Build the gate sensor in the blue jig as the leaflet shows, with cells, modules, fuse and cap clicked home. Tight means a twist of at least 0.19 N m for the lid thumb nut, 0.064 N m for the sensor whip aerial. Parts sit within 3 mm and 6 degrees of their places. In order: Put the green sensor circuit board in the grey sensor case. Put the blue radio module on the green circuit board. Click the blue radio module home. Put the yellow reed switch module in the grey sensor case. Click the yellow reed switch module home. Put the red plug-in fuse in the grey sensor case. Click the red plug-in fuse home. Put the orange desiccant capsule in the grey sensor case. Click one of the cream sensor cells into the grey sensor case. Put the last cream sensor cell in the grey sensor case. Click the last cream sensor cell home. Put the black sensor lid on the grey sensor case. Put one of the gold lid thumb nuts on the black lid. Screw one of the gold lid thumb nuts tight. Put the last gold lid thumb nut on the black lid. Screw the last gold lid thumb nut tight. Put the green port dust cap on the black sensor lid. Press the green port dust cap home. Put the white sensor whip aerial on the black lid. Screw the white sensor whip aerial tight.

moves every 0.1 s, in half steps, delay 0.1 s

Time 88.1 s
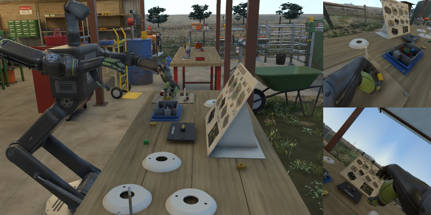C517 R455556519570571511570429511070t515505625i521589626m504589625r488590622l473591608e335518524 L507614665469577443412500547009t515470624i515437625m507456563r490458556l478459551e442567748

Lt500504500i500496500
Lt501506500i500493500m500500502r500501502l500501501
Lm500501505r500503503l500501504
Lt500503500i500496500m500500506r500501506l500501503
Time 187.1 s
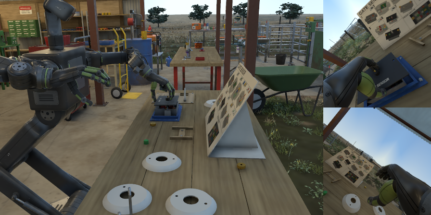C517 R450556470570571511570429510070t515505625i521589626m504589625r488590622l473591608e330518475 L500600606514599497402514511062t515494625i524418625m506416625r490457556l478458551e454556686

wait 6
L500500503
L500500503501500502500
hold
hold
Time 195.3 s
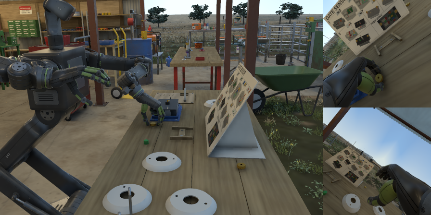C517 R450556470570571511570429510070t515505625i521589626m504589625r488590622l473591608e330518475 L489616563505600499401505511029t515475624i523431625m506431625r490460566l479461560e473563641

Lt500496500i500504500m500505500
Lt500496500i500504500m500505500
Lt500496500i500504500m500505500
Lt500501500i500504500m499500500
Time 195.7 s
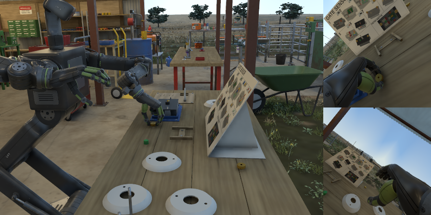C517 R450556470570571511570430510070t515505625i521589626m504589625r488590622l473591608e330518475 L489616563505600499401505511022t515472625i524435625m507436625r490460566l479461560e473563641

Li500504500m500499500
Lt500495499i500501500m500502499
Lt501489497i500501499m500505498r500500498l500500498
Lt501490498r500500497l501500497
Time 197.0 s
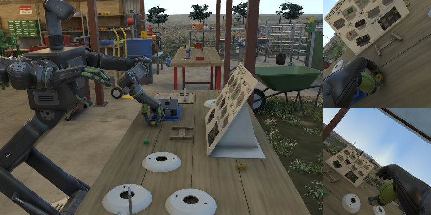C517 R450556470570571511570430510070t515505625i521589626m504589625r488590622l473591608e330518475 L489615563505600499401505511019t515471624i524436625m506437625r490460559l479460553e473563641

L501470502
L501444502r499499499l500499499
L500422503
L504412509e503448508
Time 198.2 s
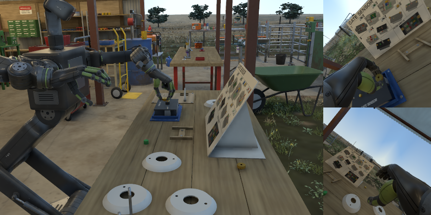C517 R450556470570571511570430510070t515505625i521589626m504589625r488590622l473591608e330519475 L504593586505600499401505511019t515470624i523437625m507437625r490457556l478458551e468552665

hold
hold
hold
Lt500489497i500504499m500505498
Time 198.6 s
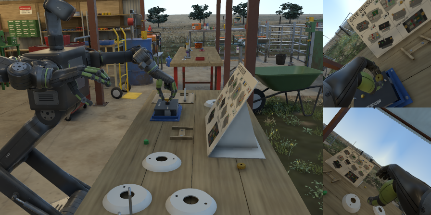C517 R450556470570571511570430510070t515505625i521589626m504589625r488590622l473591608e330518475 L505593588505600499401505511018t515471624i523437625m506438625r490457556l478458551e467552667

Lt500491498i500503499m500504498
hold
hold
L500514500
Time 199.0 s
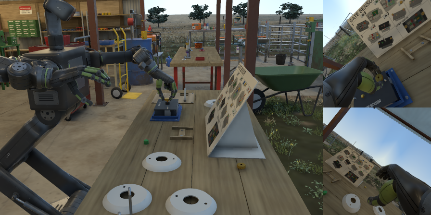C517 R450556470570571511570430510070t515505625i521589626m504589625r488590622l473591608e330518475 L505593588505600499401505511019t515471624i524437625m506437625r490457556l478458551e467552666

L500528500
L500532500
L500526500
L500518500
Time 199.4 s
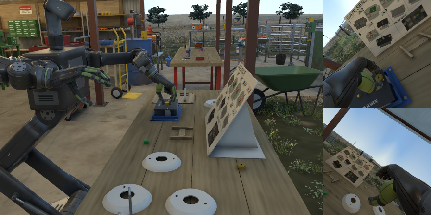C517 R450556470570571511570430510070t515505625i521589626m504589625r488590622l473591608e330518475 L505600587505600499401505511019t515471624i524437625m506437625r490457556l478458551e467556666

L501514502
hold
hold
hold
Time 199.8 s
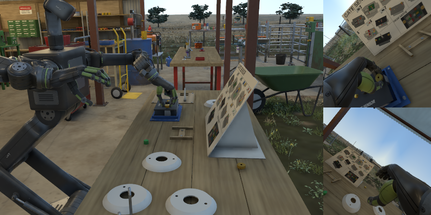C517 R450556470570571511570430510070t515505625i521589626m504589625r488590622l473591608e330518475 L505602587505600499401505511019t515470624i524437625m506437625r490457556l478458551e467557666

Lt501495499i499502499m500503499
Lt500500499i500501500m500501500
Lt500502500i500498500m500498500
Lt500504500i500496500m500496500
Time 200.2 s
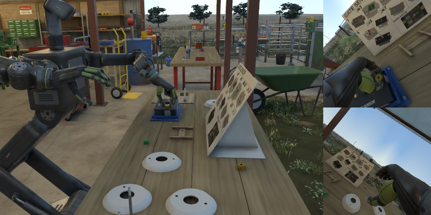C517 R450556470570571511570430510070t515505625i521589626m504589625r488590622l473591608e330518475 L505602587505600499401505511020t515472624i524436625m506436625r490457556l478458551e467557666

Li500496500m500496500
Li500498500m500497500
Li500499500m500498500r500502503l500502503
Lr500503504l500501503
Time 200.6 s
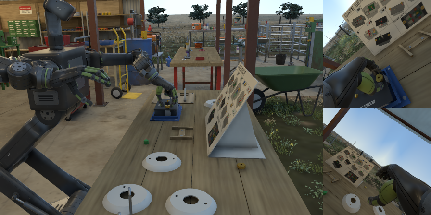C517 R450556470570571511570430510070t515505625i521589626m504589625r488590622l473591608e330518475 L505601587505600499401505511027t515475624i524432625m506432625r490457556l478458551e467557666

Li500499500r500502506l501502506
Ll501500504
Lr500500502l500500503
Lr500500502l500500502
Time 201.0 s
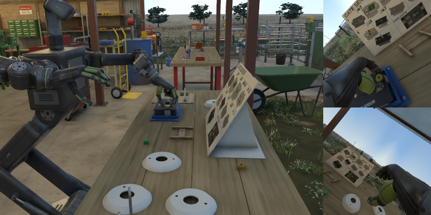C517 R450556470570571511570430510070t515505625i521589626m504589625r488590622l473591608e330518475 L505601587505600499401505511029t515475624i524431625m506431625r490459562l478460557e467557666

Lr500500502
L495500516
L486502542500500497500r500500502l501500501
L482504533499500496500r500500502
L485504489e506496488
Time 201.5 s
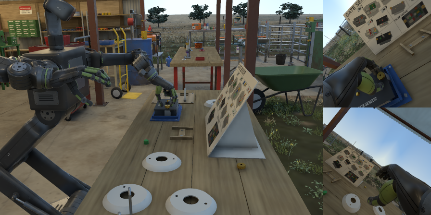C517 R450556470570571511570430510070t515505625i521589626m504589625r488590622l473591608e330518475 L504602591506600499401506511030t515475624i524428626m506431625r490460564l478460558e465557670

L489500451i499505500l500501501
L487500435
L503500446i500510499
L533500471i500504499m501507498
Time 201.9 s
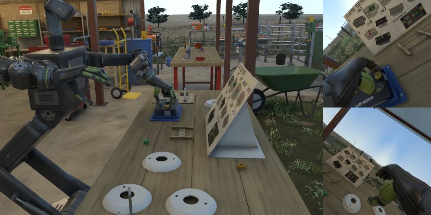C517 R450556471570571511570430511070t515505625i521589626m504589625r488590622l473591608e330518476 L502602585507600499401507510033t515475624i523429626m505425627r490460566l479461559e468557664

L546498506i501500500
L532498534i500498500
L514498549
L508498556
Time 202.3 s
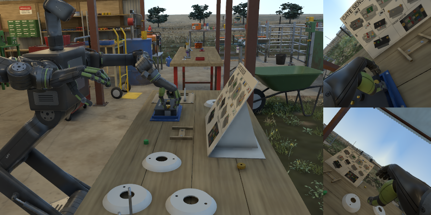C517 R450556470570571511570430510070t515505625i521589626m504589625r488590622l473591608e330518475 L509602584507600499401507511029t518476625i524433625m506432625r490460566l478461559e468557663

L494500554t491496499m500499500e479492542
L467500539t492491498
L455500506t498496499
L469500468t501499500
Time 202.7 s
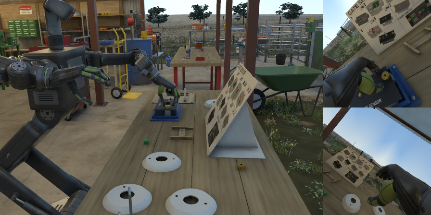C517 R450556471570571511570430511070t515505625i521589626m504589625r488590622l473591608e330518475 L506602594507600499401507511029t514476624i524432625m506431625r490460566l478461559e464557672

L486498443
L488500432
L504500448i501508499m500501500
L533500474m501507499
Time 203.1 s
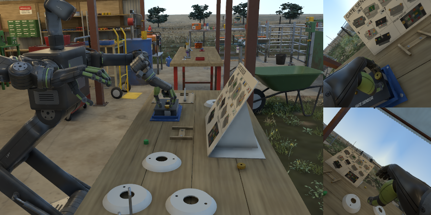C517 R450556470570571511570430510070t515505625i521589626m504589625r488590622l473591608e330518475 L502602583507600499401507511032t515475624i524430625m506425626r490460566l478461559e469558662

L546498506i500501500e500494500
L532500534i500499500m500501500e490492527
L514498549
L508500556
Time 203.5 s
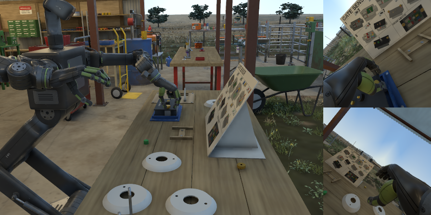C517 R450556470570571511570430510070t515505625i521589626m504589625r488590622l473591608e330518475 L509602585507600499401507511030t521477625i524432625m506432625r490460566l478461559e467557665

L494500554t491497499
L468500541t491491499
L456500507t497496499
L470498470t501499500
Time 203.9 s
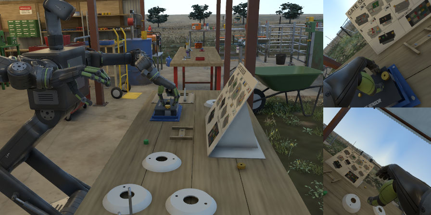C517 R450556471570571511570430511070t515505625i521589626m504589625r488590622l473591608e330518475 L506602594507600499401507511029t514476624i524431625m506432625r490460566l478461559e464557672

L485498445e527496448
L486500433
L504500448i500508499
L533498471t500501500
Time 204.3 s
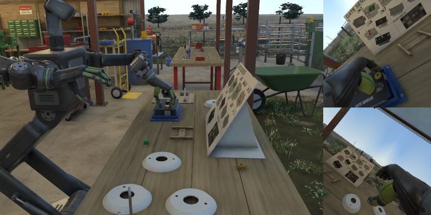C517 R450556471570571511570430511070t515505625i521589626m504589625r488590622l473591608e330518476 L502602583507600499401507511032t515475624i524430625m506425627r490460566l478461559e469557662

L546498506i500501500m500504499
L530500535m500501500
L515500551i500499500
L509500557m500499500e478496548
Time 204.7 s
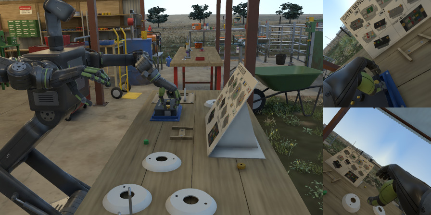C517 R450556470570571511570430510070t515505625i521589626m504589625r488590622l473591608e330519476 L509602585507600499401507511031t520477625i524432625m506432625r490460566l478461559e467558665

L494500554t492495500e479490542
L467500539t493491499
L454502504t498496500
L470496470t501499500
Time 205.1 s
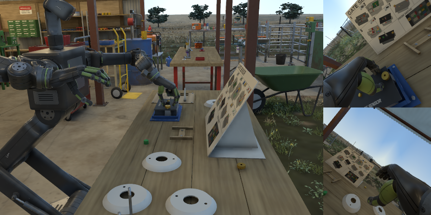C517 R450556471570571511570430511070t515505625i521589626m504589625r488590622l473591608e330519475 L506602594507600499401507511029t514475625i524431625m506431625r490460566l478461559e464557672

L486498446t502501500
L488498432
L503500446i500508499m500501500
L533500471
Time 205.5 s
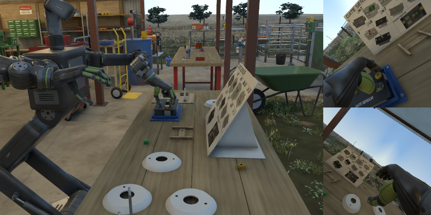C517 R450556471570571511570430511070t515505625i521589626m504589625r488590622l473591608e330518475 L502602583507600499401507511032t515475624i524430625m506425626r490460566l478461559e469558662

L547498508i500501500m500504499
L530500535m500501500e490492527
L515500551i500499500
L508498556t497499500
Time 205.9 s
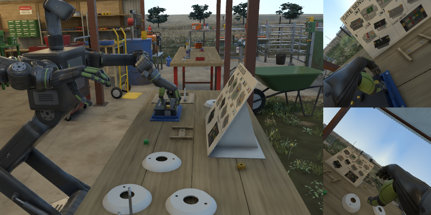C517 R450556470570571511570430510070t515505625i521589626m504589625r488590622l473591608e330518475 L509602584507600499401507511029t518476625i524432625m506432625r490460566l478461559e468557663

L510498547t491496499
L510500527t491491499
Lt497496499
Lt501499500
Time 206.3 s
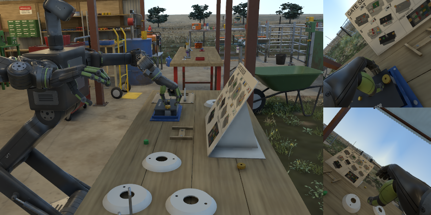C517 R450556471570571511570430511070t515505625i521589626m504589625r488590622l473591608e330518475 L510602593507600499401507511029t513475624i524431625m506431625r490460566l478461559e465557670

Lt502501500
L498498501
L495498504
L473498510
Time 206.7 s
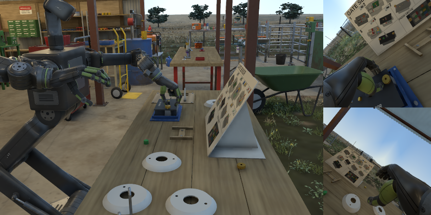C517 R450556470570571511570429510070t515505625i521589626m504589625r488590622l473591608e330518475 L510602592507600499401507511029t515475624i524431625m506431625r490460566l478461559e465557670

L451498511
L459500488
L479500458
L488500439i500502500e528494443
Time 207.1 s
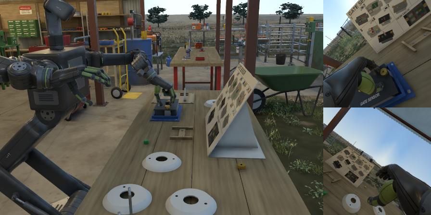C517 R450556471570571511570429511070t515505625i521589626m504589625r488590622l473591608e330518475 L503602592508600499401508510031t515475624i523428626m506431625r490460566l478461559e466558669

L493504439i500505500e525498442
L519506459i500503500m501504499e515504459
L546508489i500501500m501504499e505502486
L545502522
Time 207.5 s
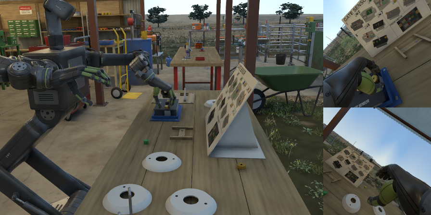C517 R450556470570571511570429510070t515505625i521589626m504589625r488590622l473591608e330518475 L503602581507600499401507511029t515475624i523432625m506431625r490460566l478461559e469557661

L520500545i500499500m500499500
L509496553m500499500
L504498556
L482500547t492492499
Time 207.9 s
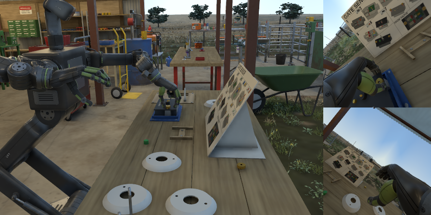C517 R449556470570571511570429510070t515505625i521589626m504589625r488590622l473591608e330518475 L509602587507600499401507511036t522482625i524431625m506431625r490460566l478461559e467557666

L456500524t496493499
L459500488t499498500
L479498454t501500500e522494459
L490498438
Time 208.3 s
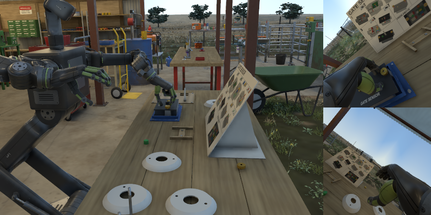C517 R450556471570571511570430511070t515505625i521589626m504589625r488590622l473591608e330518475 L503602593507600499401507511029t514474624i523430626m506431625r490460566l478461559e464558671

L491502437t501501500i501506499
L519504459m500504500
L546506489i500501500m500504500
L542500521
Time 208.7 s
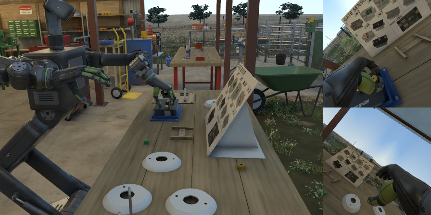C517 R450556470570571511570429510070t515505625i521589626m504589625r488590622l473591608e330518475 L505602581507600500401507511029t515475624i524432625m506431625r490460566l478461559e469557661

L522500544m501500500
L509500553m500499500
L504500556t493498500e478496548
L481500548t490493499e479494542
